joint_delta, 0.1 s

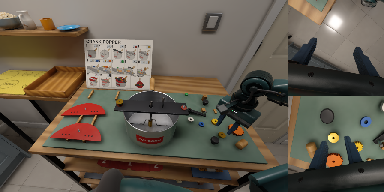R joints 100 94 -106 126 -94 86 -77, 311 -394 911, -1 0 -100, 94 35 -1, 35. L joints 138 77 -126 117 -76 95 -48, 364 360 1032, 0 -1 -100, -100 -8 0, 78. Torso joints 376. Base. Head -13 41. Camera 112 -19 1313, 74 -17 -65, -23 -97 0

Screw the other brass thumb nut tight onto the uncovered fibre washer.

R474516489496480469362504 L500500500500500500500500 B500500500 E501500
